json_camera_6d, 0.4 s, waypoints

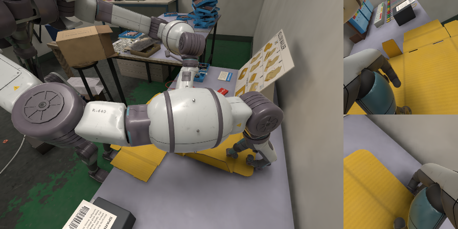R 247 166 550, -30 63 72, 92 38 5, 27, tips 24 25 133, 25 91 135, 9 55 93. L 50 -38 689, 5 69 73, 15 -72 67, 28, tips 22 -25 151, 23 -90 148, 9 -56 78. Base. Camera 533, -5 -72 -70
{"right": {"position": [0.247, 0.166, 0.550], "rotation": [0.242, -0.675, 0.697, 0.922, 0.384, 0.052], "gripper": 0.027, "thumb": [0.024, 0.025, 0.133], "index": [0.025, 0.091, 0.135], "middle": [0.009, 0.055, 0.093]}, "left": {"position": [0.050, -0.038, 0.689], "rotation": [-0.988, -0.074, 0.137, 0.148, -0.725, 0.673], "gripper": 0.028, "thumb": [0.022, -0.025, 0.151], "index": [0.023, -0.090, 0.148], "middle": [0.009, -0.056, 0.078]}, "base": [0.000, 0.000, 0.000]}

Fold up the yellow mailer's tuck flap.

{"right": {"position": [0.248, 0.165, 0.549], "rotation": [0.242, -0.675, 0.697, 0.923, 0.382, 0.050], "gripper": 0.027, "thumb": [0.024, 0.026, 0.133], "index": [0.024, 0.090, 0.134], "middle": [0.009, 0.054, 0.093]}, "left": {"position": [0.139, -0.006, 0.650], "rotation": [-0.969, -0.136, 0.207, 0.241, -0.711, 0.661], "gripper": 0.028, "thumb": [0.022, -0.025, 0.151], "index": [0.023, -0.091, 0.148], "middle": [0.009, -0.055, 0.079]}, "base": [0.000, 0.000, 0.000]}
